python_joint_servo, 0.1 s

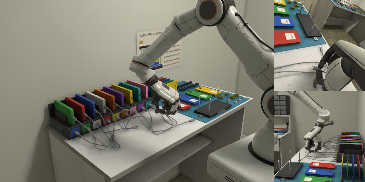R joints -13 38 92 -51 89 132, 597 14 36, 13 -3 -99, -64 -76 -7, 0, tips 24 52 154, 26 80 156, 9 64 89, -15 61 79, -31 59 72. Torso joints 518. Base. Camera -288 748 572, 79 -51 -34, -55 -84 -2
arm.servo_j([-0.233, 0.671, 1.614, -0.891, 1.561, 2.295])
arm.gripper.move(0.000)
arm.move_thumb(0.024, 0.052, 0.154)
arm.move_index(0.026, 0.080, 0.156)
arm.move_middle(0.009, 0.064, 0.089)
arm.move_ring(-0.015, 0.061, 0.079)
arm.move_little(-0.031, 0.059, 0.072)
torso.move(0.518)
base.move(0.000, 0.000, 0.000)

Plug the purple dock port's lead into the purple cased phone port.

arm.servo_j([-0.215, 0.546, 1.741, -0.798, 1.359, 2.298])
arm.move_thumb(0.025, 0.058, 0.151)
arm.move_index(0.027, 0.074, 0.153)
arm.move_little(-0.030, 0.059, 0.072)
